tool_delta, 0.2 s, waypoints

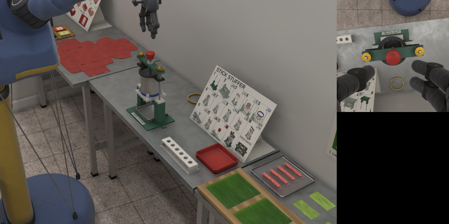R -75 863 1956, -2 100 0, -38 -1 92, 58, tips 0 -41 176, 15 40 178, -15 39 178. Base. Camera 1330, 1 56 83, 100 -1 0

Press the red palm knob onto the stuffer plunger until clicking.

done
